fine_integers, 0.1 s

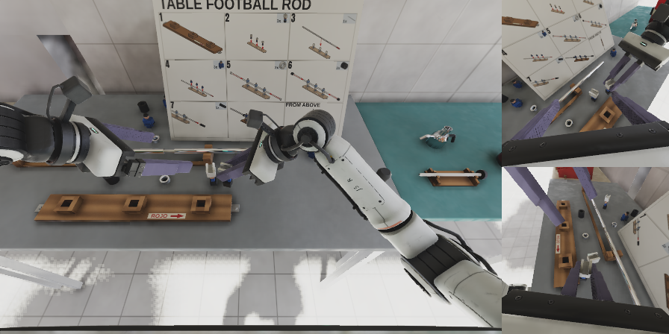R 478 65 908, 19 68 -71, 96 -27 0, 23. L 472 190 991, 54 -46 -71, -64 -77 1, 128. Base. Head 0 52. Camera 145 0 1352, 62 0 -79, 0 -100 0
47783,6511,90830,-20267,-15380,-8347,2315,47194,18990,99092,25189,-9136,10402,12800,0,0,0,-2,9072

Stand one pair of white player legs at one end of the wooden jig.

45308,10203,91203,-18986,-16538,-7816,0,47197,18990,99090,25182,-9138,10404,12800,-24,0,0,-15,9056
